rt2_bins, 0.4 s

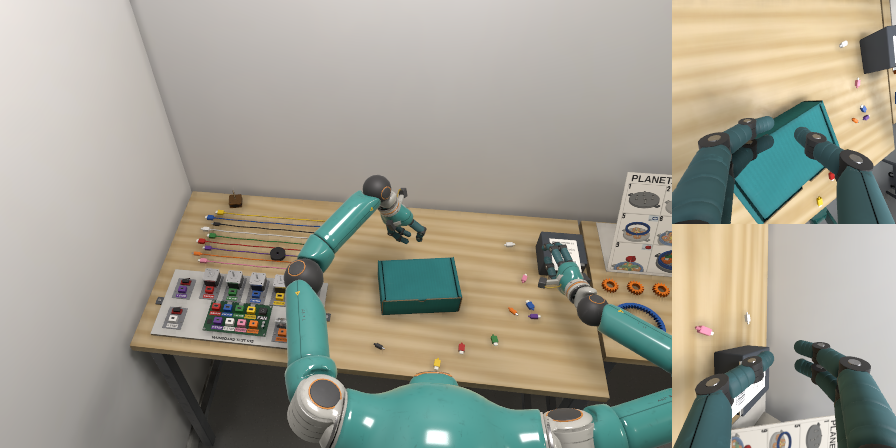R 598 -295 172, 91 25 -32, 31 7 95, 22, tips 0 -20 146, 12 19 147, -12 19 147. L 640 69 150, 11 -43 -90, -33 -87 38, 22, tips 0 20 145, 12 -19 147, -12 -19 147. Base. Camera -396 105 1406, 64 11 -76, 13 -99 -3

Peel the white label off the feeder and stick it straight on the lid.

0 110 79 112 126 148 86 211 128 128 128 128 128 128 128 128 128 128 128 128 128 128 128 211 128 128 128 128 128 128 128 128 128 128 128 128
